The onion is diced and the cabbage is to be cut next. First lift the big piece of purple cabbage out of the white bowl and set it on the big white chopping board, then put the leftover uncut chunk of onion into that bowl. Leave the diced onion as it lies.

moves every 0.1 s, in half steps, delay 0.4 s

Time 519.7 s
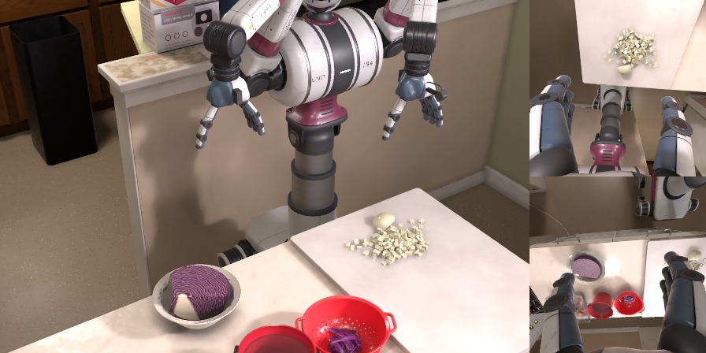C533 R478712625500600500586500552126t500425645i523574647m500574647r477574647e522635689 L590722648500600500414500448127t500576645i523426647m500426647r477426647e606642723

hold
R501500498
R501504492498498499500
R503510478494496500500
R503518463487494500500
R504522449484492499500e480496485
R508526435480492498500e471494480
R512530422475490498500e469496478
R516534411470490497500e467498473
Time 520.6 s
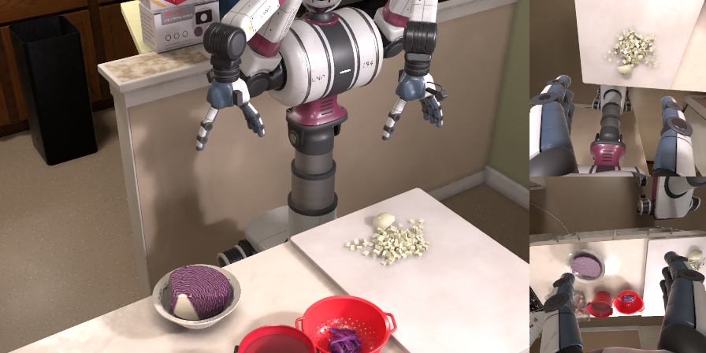C533 R479713622500600498585501553126t500425645i523574647m500574647r477574647e521635688 L590722648500600500414500448127t500576645i523426647m500426647r477426647e606642723

R520534404465492497500e464498470
R524532397463494497500e458498468
R528528393459496496500e453500464
R526524391455502496500e449502463
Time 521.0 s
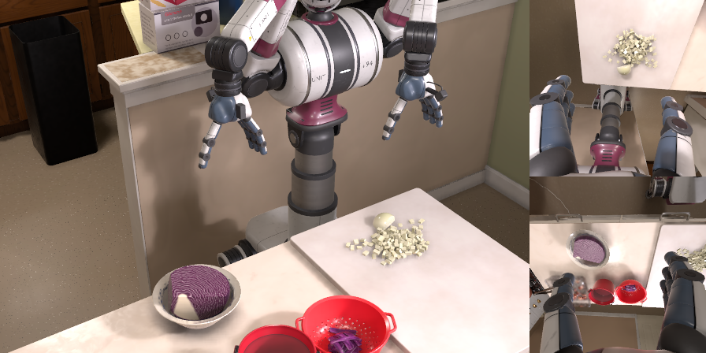C533 R480718609501599484582508557126t500425645i523574647m500574647r477574647e517635683 L590722648500600500414500448127t500576645i523426647m500426647r477426647e606642723

R526520393455508496500e443504463
R521512400457512497500
R514506408457518497500
R506504420459526496500
